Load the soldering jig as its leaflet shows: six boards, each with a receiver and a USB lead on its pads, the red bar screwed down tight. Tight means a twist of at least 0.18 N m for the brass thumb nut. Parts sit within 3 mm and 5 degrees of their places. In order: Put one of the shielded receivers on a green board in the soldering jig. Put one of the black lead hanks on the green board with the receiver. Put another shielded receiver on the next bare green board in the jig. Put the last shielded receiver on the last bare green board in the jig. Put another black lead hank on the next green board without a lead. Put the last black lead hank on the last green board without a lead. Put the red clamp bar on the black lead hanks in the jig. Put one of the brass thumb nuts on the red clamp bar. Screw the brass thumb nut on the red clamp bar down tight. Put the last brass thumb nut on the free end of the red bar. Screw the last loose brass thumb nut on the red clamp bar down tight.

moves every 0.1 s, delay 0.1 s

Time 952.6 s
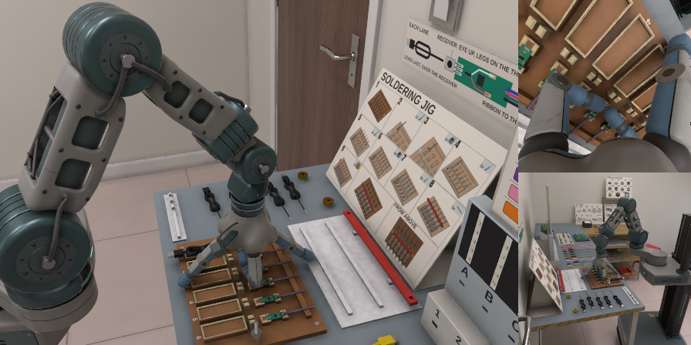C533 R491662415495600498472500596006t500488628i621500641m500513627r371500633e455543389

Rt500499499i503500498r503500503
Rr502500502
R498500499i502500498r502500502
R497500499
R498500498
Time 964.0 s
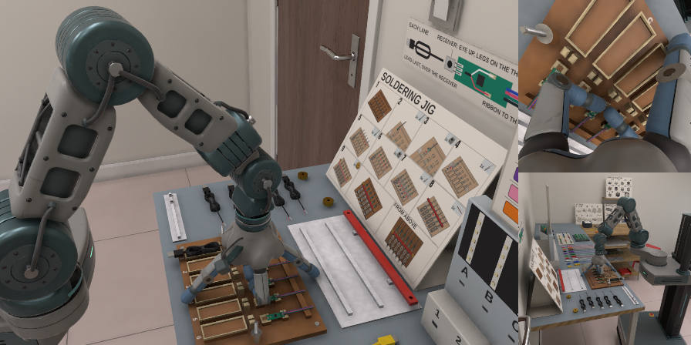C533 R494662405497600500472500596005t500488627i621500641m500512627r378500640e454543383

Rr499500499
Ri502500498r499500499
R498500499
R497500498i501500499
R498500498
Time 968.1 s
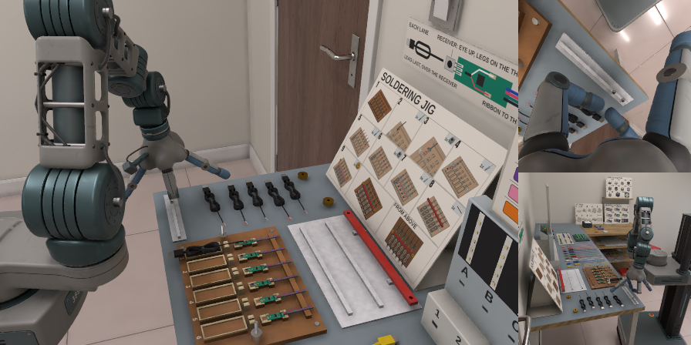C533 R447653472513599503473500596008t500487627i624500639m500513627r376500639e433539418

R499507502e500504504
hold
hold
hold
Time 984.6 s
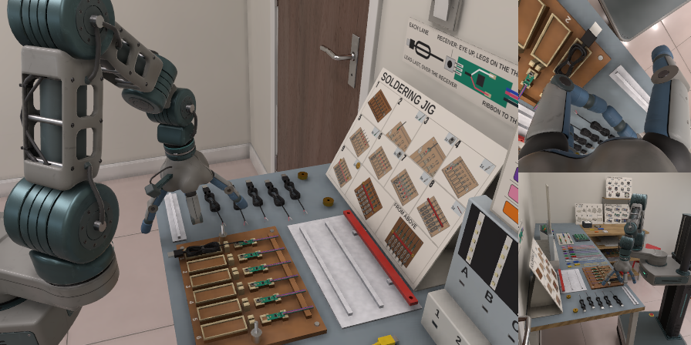C533 R464652445507600503472499596000t500491627i604500652m500509628r395500652e438536399

R532499448498500502500i495500503r505500503
R532500448499500503500
R532500447499501503500
R532500447499501502500i498500501r502500501
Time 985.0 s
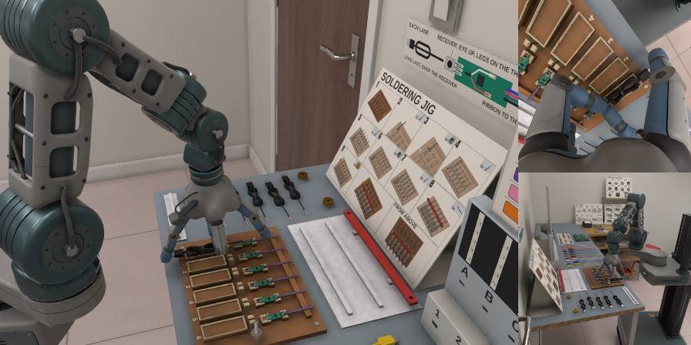C533 R478652423503600502471499596000t500491627i599500655m500509628r401500655e440535387

R532500448499500502500
R533500448499500502500
R531500450498500502500e513507480
R527500456
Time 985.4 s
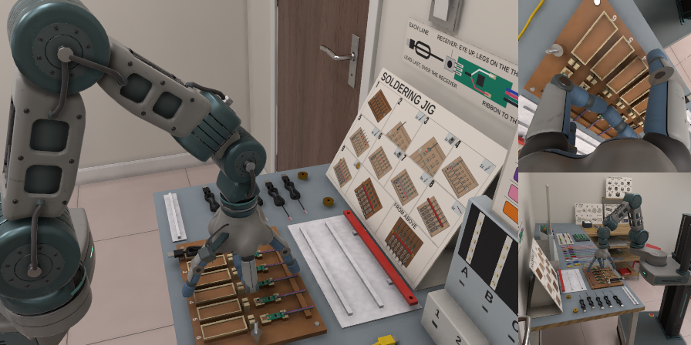C533 R491652400499600501472499596000t500491627i598500656m500509628r402500656e444537378

R521500465499501501500
R515500477
R508500488
hold
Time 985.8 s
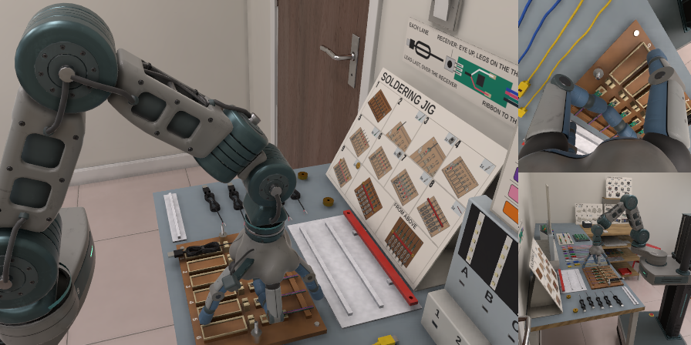C533 R499652387497600500472499596000t500491627i598500656m500509628r402500656e449539371

hold
hold
hold
Rt500505496i506500497m500491491r494500497
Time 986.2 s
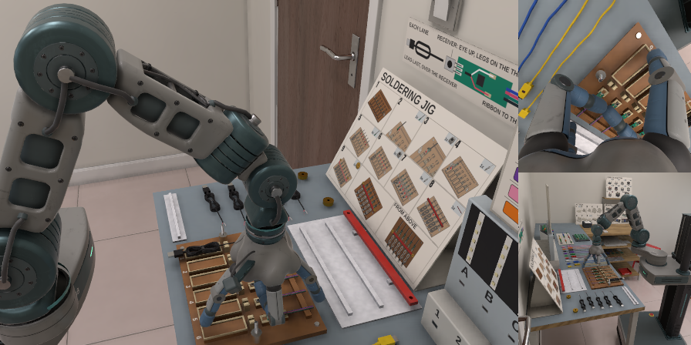C533 R499652386498600500472500596000t500491627i598500656m500509628r402500656e449539371

Ri509500495r491500495
Ri509500495r491500495
Ri508500495r492500495
Ri508500495r492500495
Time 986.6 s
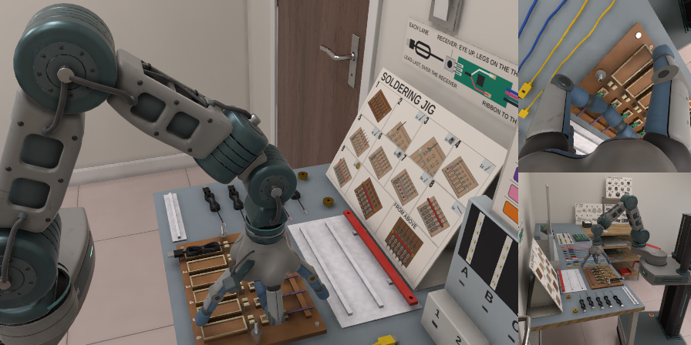C533 R499652386498600500472500596000t500491627i606500651m500509628r394500651e449539371

Ri508500494r492500494
Ri508500494r492500494
Ri508500494r493500494
hold
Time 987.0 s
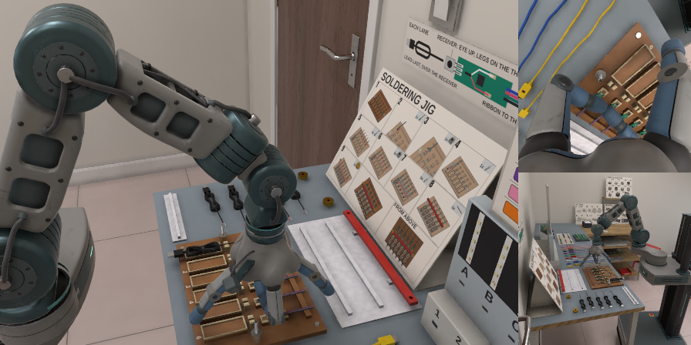C533 R499652386498600500472500596000t500491627i615500645m500509628r385500645e449539371

hold
Ri505500495r493500494
Rr494500495
Ri505500495
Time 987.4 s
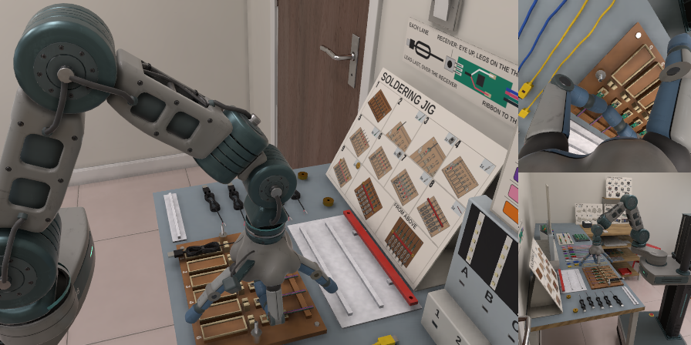C533 R499652386498600500472500596000t500491627i622500640m500509628r378500639e449539371

Rr497500497
hold
Ri502500498
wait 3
R500506500
R500514500
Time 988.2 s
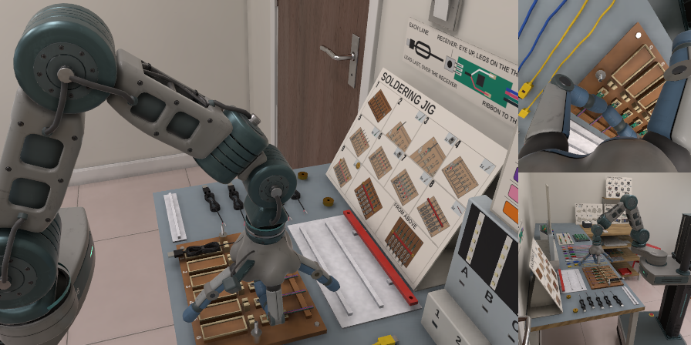C533 R499652386498600500472500596000t500491627i624500637m500509628r376500637e449539371

R500518500
R500518499
R500514499
R500509500
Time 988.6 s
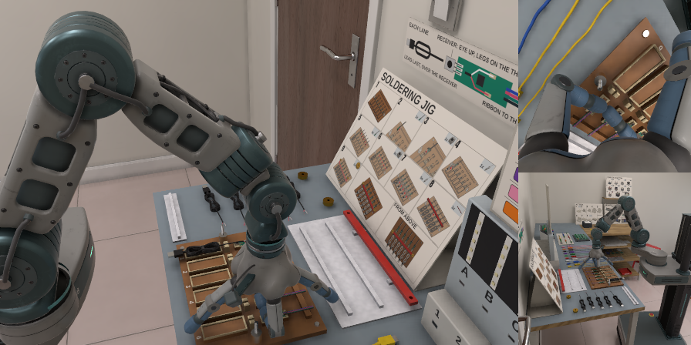C533 R499659386497600500472500596000t500491627i624500637m500509628r376500637e453542372

R499506500
R500504500
hold
hold
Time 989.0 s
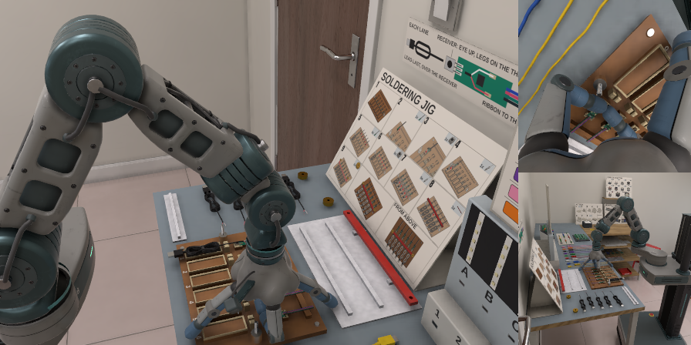C533 R499662386498600500472500596000t500491627i624500637m500509628r376500637e455543373

hold
Rt500503498i501500499m500495496r499500499
Rt500500501i499500500m500499500r499500500
Rt500498500i501500500m500502500r499500500
Rt500495500i501500499m500505500r501500501
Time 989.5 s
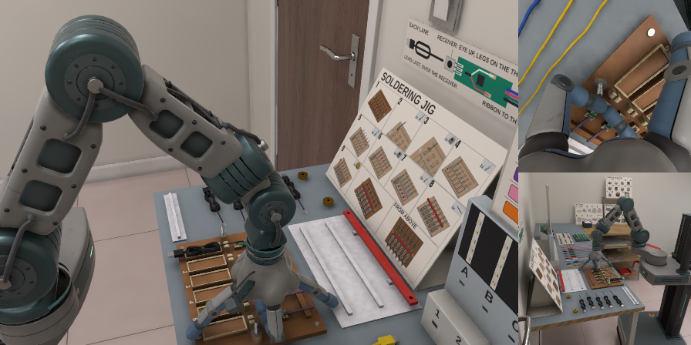C533 R499662386498600500472500596000t500491628i623500638m500509628r375500637e455543373

Rt500496499
Rm500503500
Rt500499500
Ri499500501
R499500500i501500500
R497500500
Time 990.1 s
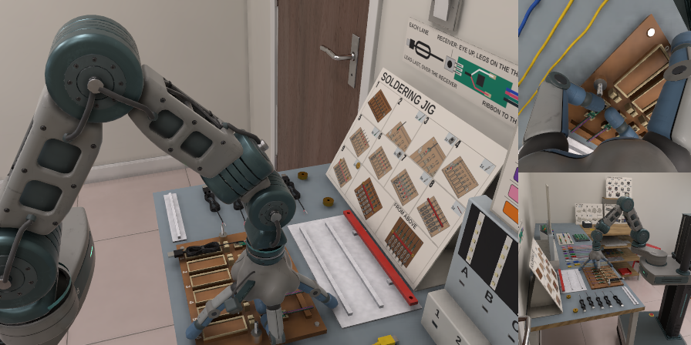C533 R499662386498600500472500596008t500487627i623500638m500513628r376500638e455543373

R497500499
R499501498
R502501497
R504500497
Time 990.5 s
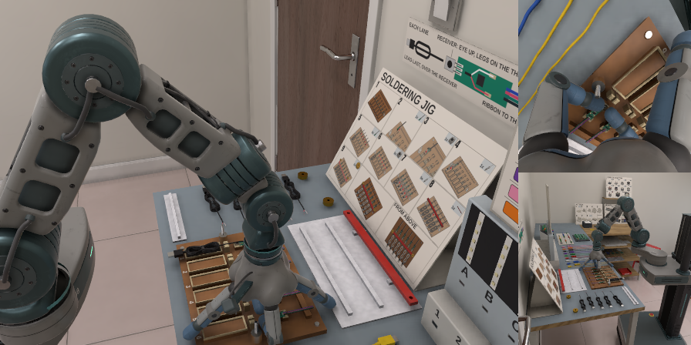C533 R498662386498600500472500596008t500486628i624500638m500513628r376500638e454543373

R506500498
R507500498
R506500498
hold
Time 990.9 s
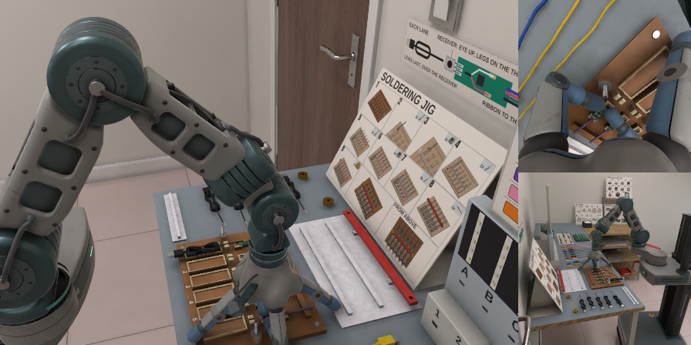C533 R501662385498600500472500596009t500486628i624500638m500514628r376500638e456543372

R502500500m500499499
R500500502m500498498
R499497503
R496493504
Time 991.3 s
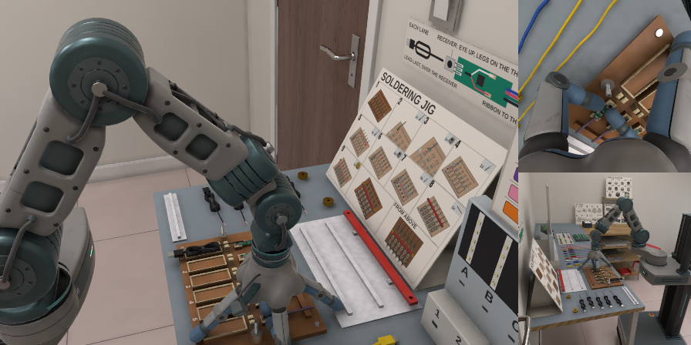C533 R501662385498600499472500596009t500486628i624500638m500514628r376500638e456543372

R495488503
R495484501
R497485500
R499489500m500500501
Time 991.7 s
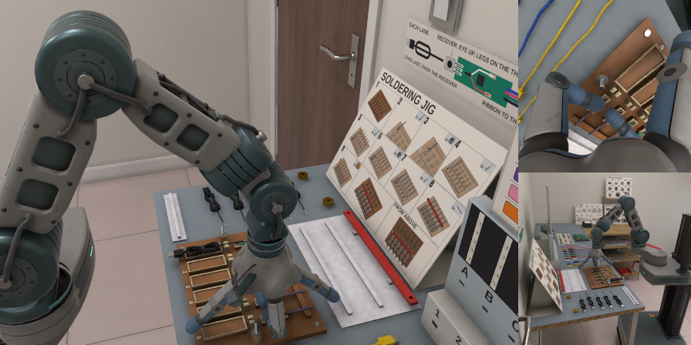C533 R500657386498600499472500596008t500486628i624500638m500513627r376500638e452541372

R500494500
hold
R500499500
hold
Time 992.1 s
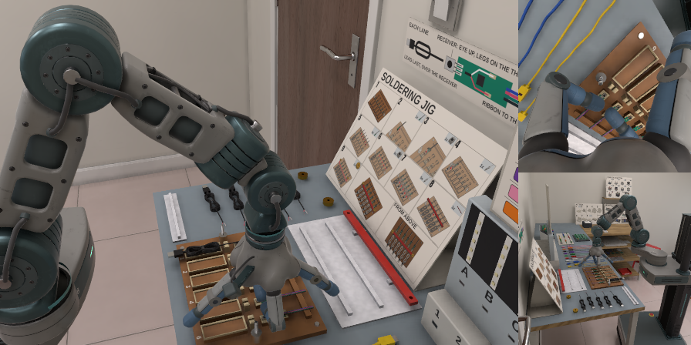C533 R499654386498600500472500596008t500486628i624500638m500513628r376500638e450540371

R500500500
R500495500
R500485501
R498478504500504500500
R496479509500512500500
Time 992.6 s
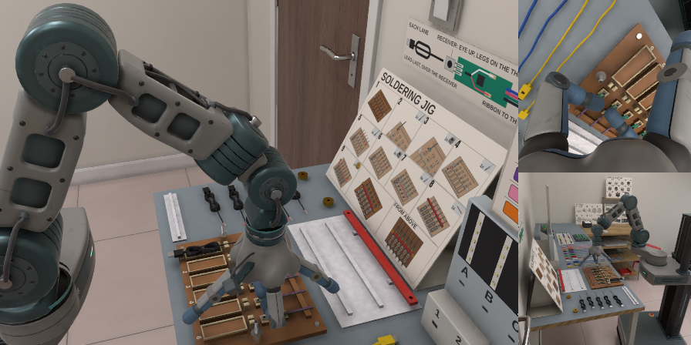C533 R499651386498600500472500596008t500486628i624500638m500513628r376500638e448539371

R495485514500522500500
R495490517500530500500
R494493518500532500500
R494495517500529501500
